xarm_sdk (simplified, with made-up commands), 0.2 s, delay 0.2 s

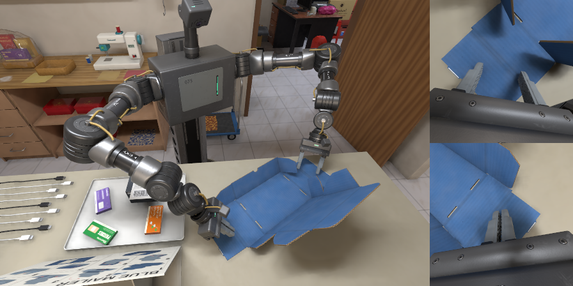R 665 -187 878, 38 50 -78, 80 -60 1, 4. L 595 253 858, 32 -40 -86, -78 -62 0, 66. Base. Camera 905 -375 1544, -64 36 -68, 50 87 -1
right.set_servo_cartesian([665.2, -186.7, 877.6, 179.6, -39.1, 53.7])
right.set_gripper_position(29)
left.set_servo_cartesian([595.3, 252.8, 857.9, -180.0, -31.0, -51.5])
left.set_gripper_position(511)
base.move(0.0, 0.0, 0.0)

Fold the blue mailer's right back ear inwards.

right.set_servo_cartesian([734.7, -184.3, 882.1, 180.2, -45.8, 49.5])
right.set_gripper_position(0)
left.set_servo_cartesian([597.5, 251.7, 847.0, -180.2, -30.8, -51.3])
base.move(0.1, 0.0, 0.0)
